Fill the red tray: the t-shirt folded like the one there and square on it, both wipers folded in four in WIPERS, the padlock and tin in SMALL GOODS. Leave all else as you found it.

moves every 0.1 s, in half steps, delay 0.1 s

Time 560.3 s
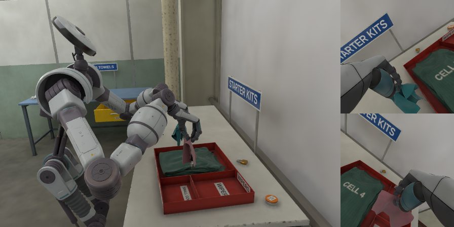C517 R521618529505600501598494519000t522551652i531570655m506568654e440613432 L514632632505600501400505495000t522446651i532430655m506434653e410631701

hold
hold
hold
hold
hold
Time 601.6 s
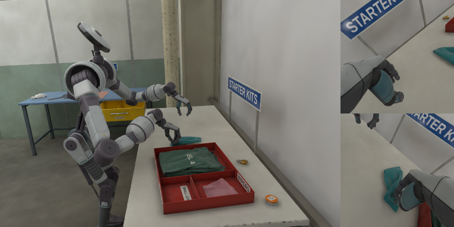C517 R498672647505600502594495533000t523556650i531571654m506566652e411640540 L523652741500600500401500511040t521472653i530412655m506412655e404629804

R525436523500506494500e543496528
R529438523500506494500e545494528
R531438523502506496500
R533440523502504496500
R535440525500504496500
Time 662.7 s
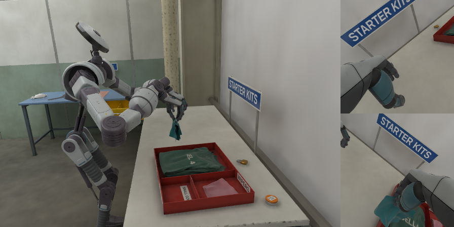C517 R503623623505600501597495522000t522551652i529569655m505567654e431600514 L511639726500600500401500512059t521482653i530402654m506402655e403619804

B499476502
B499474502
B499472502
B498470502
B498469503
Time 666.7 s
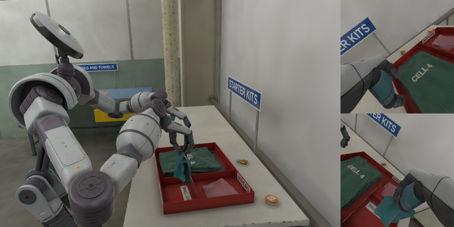C517 R509623503505600502595495530000t522551652i529569655m505567654e445600388 L509639606500600500400500505059t521482653i530402654m506402655e395619675

hold
hold
hold
hold
hold
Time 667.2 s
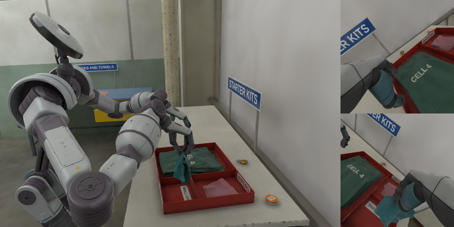C517 R509623502505600501595495530000t522551652i529569655m505567654e445600387 L509639605500600500400500505059t521482653i530402654m506402655e395619674

hold
hold
hold
hold
hold
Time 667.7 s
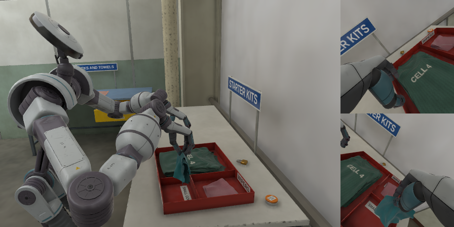C517 R509623502505600502595495530000t522551652i529569655m505567654e445600387 L509639605500600500400500505059t521482653i530402654m506402655e395619674

hold
hold
R502510500502502502500
R502522500505504505500
R506536501509506507500
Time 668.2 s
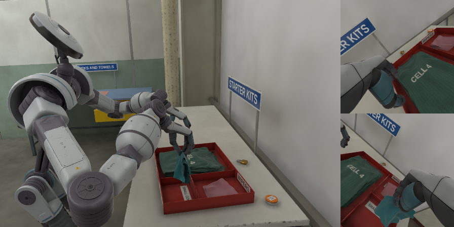C517 R509624502504600502596495529000t522551652i529569655m505567654e445600387 L509639605500600500400500505059t521482653i530402654m506402655e395619674

R508544499509506507500
R510548499509504507500
R510548501509502505500
R514548500508502503500
R516546500506500501500
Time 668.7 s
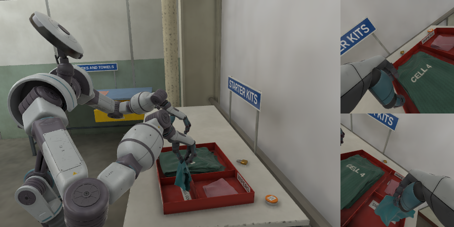C517 R511635502498599510597499525000t522551652i529569655m505567654e441605386 L509639605500600500400500505059t521482653i530402654m506402655e395619674

R524542503504500500500
R532534504
R538528505502500500500e510508513
R541524507e514506516
R543522507
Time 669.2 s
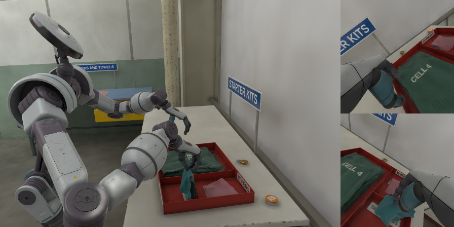C517 R518645503497599513597500525000t522551652i529569655m505567654e440609388 L509639605500600500400500505059t521482653i530402654m506402655e395619674

R543520507
R543520507498500498500
R543520509496500498500
R543522509
R541522509496502498500
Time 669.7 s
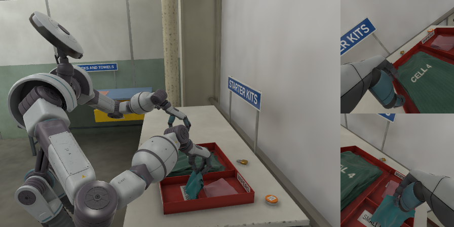C517 R530651505497599512597500525000t522551652i529569655m505567654e445612394 L509639605500600500400500505059t521482653i530402654m506402655e395619674

R543520507496502498500
R543520509496500498500
R543520511
R541522513496500498500e523504527
R541524513
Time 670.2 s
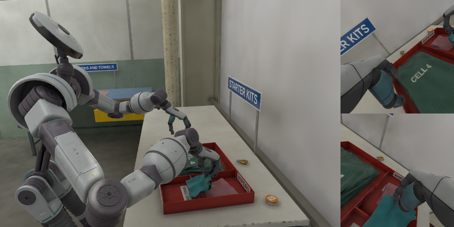C517 R540656507498600510597499525000t522551652i529569655m505567654e450615402 L509639605500600500400500505059t521482653i530402654m506402655e395619674

R541524513496500500500
R541522513496500500500
R538522515496500498500
R538526515494500497500
R538526515494500497500
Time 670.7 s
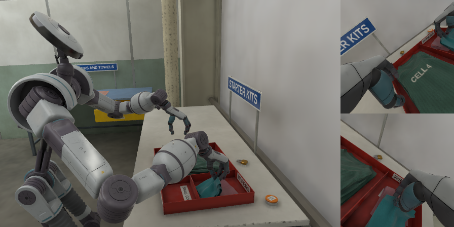C517 R552663511499600506597500525000t522551652i529569655m505567654e456617410 L509639605500600500400500505059t521482653i530402654m506402655e395619674

R538524517494500497500
R534526514494500497500
R529524514
R519518508496502498500
R509508505
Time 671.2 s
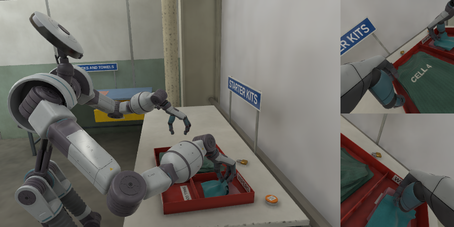C517 R562670515500600501597500525000t522551652i529569655m505567654e461619419 L509639605500600500400500505059t521482653i530402654m506402655e395619674

hold
hold
hold
hold
hold
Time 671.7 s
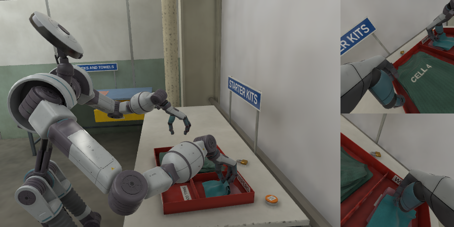C517 R563671515501600500597499525000t522551652i529569655m505567654e462619421 L509639605500600500400500505059t521482653i530402654m506402655e395619674

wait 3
R508504503 L508500497500498500500
R514508504 L519500494500494500500t500501500i500499500m500499500
R518510504 L531502492500490500500
R516510502t502523490 L539502491500486500500
R510506503t501516494i500487495m501496498 L544500489500486500500i500499500
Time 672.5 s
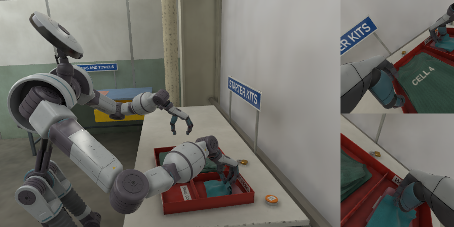C517 R566672516501600500597499525000t522551652i529569655m505567654e462620423 L513640604500600499400500499061t521482653i530402654m506401655e399620671

R504502500t500504499i500495498m501500500 L544500487500486500500
R504500500t499492501i500504500m500507501 L542502487502486500500
R508500501t499494502i500502500m500504501 L542502487502486498500
R510500501t499490501i500505500m500506500e508492503 L542504487500486498500
R508498503t500496501i500502500m500502500 L542504487500486500500
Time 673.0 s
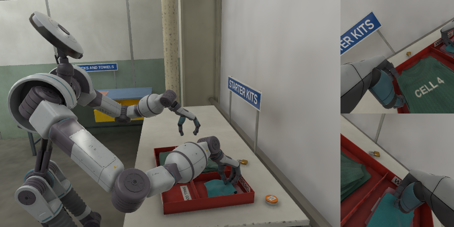C517 R568673516501600500597499525007t521545653i530571654m506572655e463620424 L525640601500600500401500486061t521483653i530401654m506401655e410624662

R506498501t500495500i500505500m500504500 L542504489500484500500
R504500500t500499500i500501500m500501500 L542502487500484498500
R506502501t500496500i500504500m500504500 L540506485502486498500
R506500503t500494500i500506500m500506500 L542504485502486498500
R506500503t500491500i500510500m500510500 L542506485500486500500
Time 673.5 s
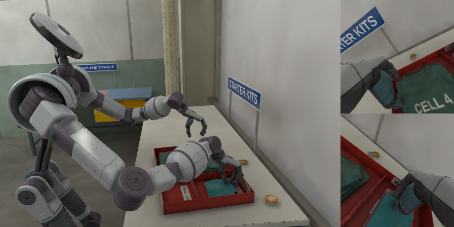C517 R569673517501600500597499525017t521539653i530576654m506577654e464619425 L536641597500600500404500473061t521483653i530401654m506401655e421627653

R506498503 L540506487500486500500
R504490502 L540506487502486500500
R502478500t501500500i500499500m500502501 L540506485502486498500e536496468
R502464500t500497500i500502500m500504500 L542506485500486498500e536496468
R502454498500498500500t500499500i500501500m500501500 L542506487500484498500e534496466
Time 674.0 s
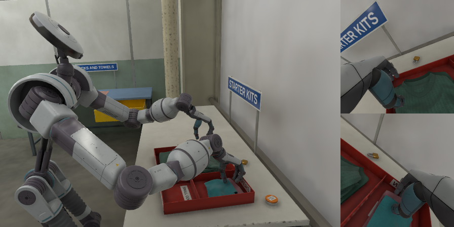C517 R570670517501600500597499525033t521532653i530584654m506585655e465618426 L547643593500600500408500460061t521483653i530401654m506401655e431627644

R505452495500488500500t500495500i500505500m500504500 L540506485500484500500
R508456487500478500500t500493500i500507500m500506500 L540506483500486500500
R513462477500474502500t500490500i500510500m500510500 L540510483500484500500
R520466470500476502500t500489500i500511500m500511500 L540508483502482498500
R524472467502476500500t500488500i500511500m500511500 L540508485502482498500
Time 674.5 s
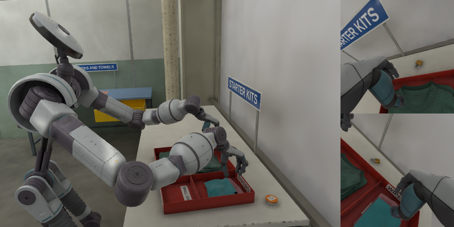C517 R572658514501600500592499539051t521523653i530594655m506594654e467612422 L558645589499600499415499447061t521483653i530401654m506401655e440626633

R525478465502474500500t500489500i500511500m500511500 L538510485500482498500
R523484465502474500500t500492500i500507500 L538510483500482498500
R523488465500472500500 L538512483500482500500
R523496463500472500500 L538514483502482500500
R523500465502472500500 L538514483502482498500
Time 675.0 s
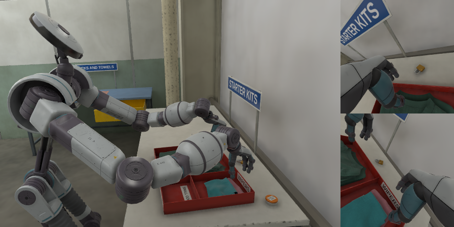C517 R578653505501600500580499560076t521510653i530606655m506606654e468606418 L568648585499600499425499434061t521483653i530401654m506401655e449625621

R520502466502472502500 L536516482500482498500
R520502468500470500500e513484508 L536514482500482498500
R520500468500470500500 L536514482500482500500
R518504468500472500500 L536518482500484500500
R518508468500472500500 L536518482502484498500
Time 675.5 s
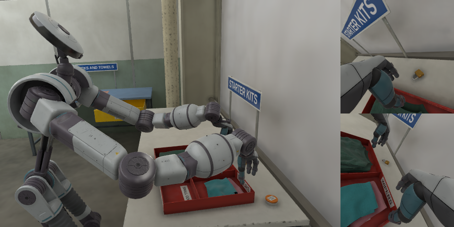C517 R584653496501600501563499578076t521510653i530606655m506606654e471602419 L577651581499600499436499423061t521483653i530401654m506401655e457621608

R520506468500472500500 L534516482502482498500e528474455
R515502474500476502500 L528512485500486498500
R510504481498484502500 L519508490500490498500
R505502493498492500500 L509506493
hold
